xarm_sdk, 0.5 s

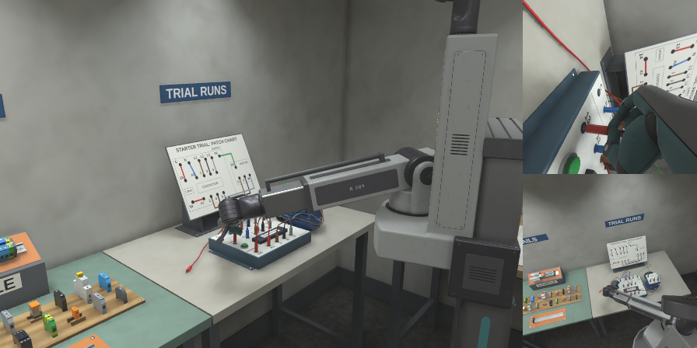R 617 128 78, -20 -65 -73, 92 -38 8, 0, tips 15 45 100, 20 54 102, 7 33 71, -8 29 64, -18 30 57. Base. Camera -53 1344 667, 41 -87 -26, -91 -42 -1
arm.set_servo_cartesian([616.8, 128.1, 78.3, 173.6, 42.5, 63.2])
arm.set_gripper_position(0)
arm.move_thumb(15.2, 45.1, 99.9)
arm.move_index(19.6, 54.4, 102.3)
arm.move_middle(7.3, 32.8, 71.3)
arm.move_ring(-7.9, 29.1, 63.9)
arm.move_little(-17.6, 30.5, 57.2)
base.move(0.0, 0.0, 0.0)

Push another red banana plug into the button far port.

arm.set_servo_cartesian([616.4, 127.0, 64.1, 174.0, 42.7, 63.4])
arm.move_thumb(20.3, 57.4, 93.0)
arm.move_index(23.4, 39.8, 91.8)
arm.move_middle(7.3, 32.0, 70.5)
arm.move_ring(-8.7, 29.5, 63.2)
arm.move_little(-16.7, 30.6, 57.9)
base.move(-0.1, 0.0, 0.0)
